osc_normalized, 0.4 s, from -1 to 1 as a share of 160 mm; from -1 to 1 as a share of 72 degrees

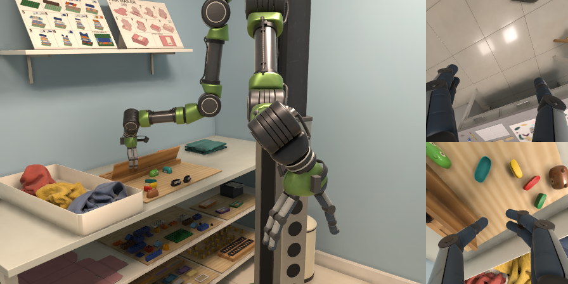R 435 -404 118, 0 0 -100, -3 100 0, 30, tips 0 -24 145, 12 23 147, -12 23 146. L 253 740 270, 0 0 -100, -100 0 0, 126, tips 0 75 145, 12 -74 147, -12 -74 147. Base. Camera 662 1355 632, -33 -92 -23, -94 34 -1

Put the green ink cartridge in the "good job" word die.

[-0.017, 0.486, -0.215, -0.004, -0.006, -0.152, 0.51, 0.000, 0.000, 0.000, 0.000, 0.000, 0.000, 0.000, 0.000, 0.000, 0.000, 0.000, 0.000, 0.000, 0.000, 0.000, -1.00, 0.000, 0.000, 0.000, 0.000, 0.000, 0.000, 0.000, 0.000, 0.000, 0.000, 0.000, 0.000]
